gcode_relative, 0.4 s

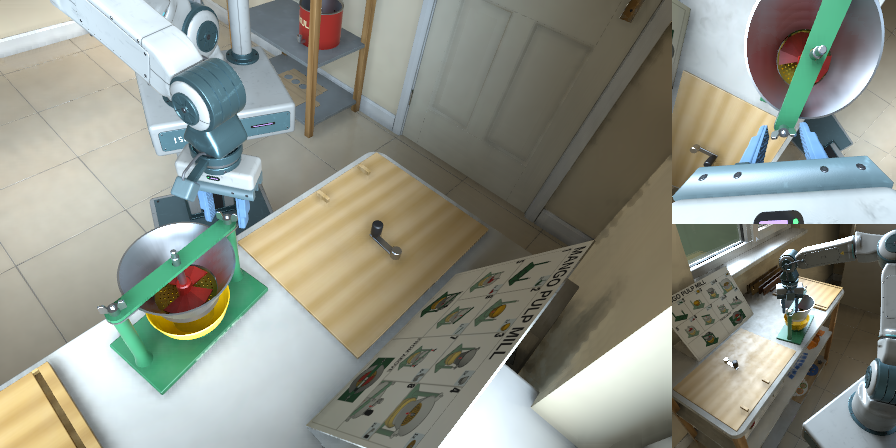R 564 -41 189, -1 0 -100, -55 -84 1, 44. Base. Camera 1032 -101 724, -57 32 -76, 39 92 9

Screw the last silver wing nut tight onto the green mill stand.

G91 G1 X0.6 Y0.1 Z0.3 A0.1 B0.0 C48.0 S43.9
